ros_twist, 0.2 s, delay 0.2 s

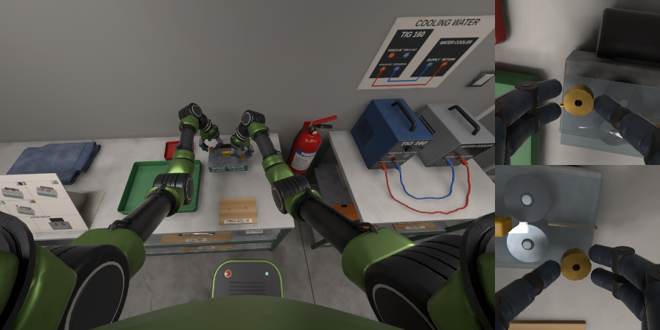R 648 23 965, 3 -10 -99, 26 -96 11, 25, tips 0 -23 144, 12 18 146, -12 19 146. L 697 191 966, -1 10 -99, 8 -99 -10, 27, tips 0 23 144, 12 -22 146, -12 -21 146. Base. Head 0 57. Camera 106 1 1719, 54 0 -84, 0 -100 0

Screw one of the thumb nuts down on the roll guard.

right_twist: {linear: {x: 0.002, y: 0.000, z: -0.007}, angular: {x: -0.02, y: 0.00, z: 2.02}}
right_gripper: {position: 0.028}
right_thumb: {thumb_x: 0.000, thumb_y: 0.000, thumb_z: 0.005}
right_index: {index_x: 0.000, index_y: 0.019, index_z: 0.000}
right_middle: {middle_x: 0.000, middle_y: 0.012, middle_z: 0.000}
left_twist: {linear: {x: -0.003, y: 0.000, z: -0.002}, angular: {x: -0.02, y: 0.00, z: 1.98}}
left_gripper: {position: 0.028}
left_thumb: {thumb_x: 0.000, thumb_y: 0.000, thumb_z: 0.000}
left_index: {index_x: 0.000, index_y: 0.000, index_z: 0.000}
left_middle: {middle_x: 0.000, middle_y: 0.000, middle_z: 0.000}
cmd_vel: {linear: {x: 0.000, y: 0.000}, angular: {z: 0.00}}
head: {pan: 0.00, tilt: 0.00}
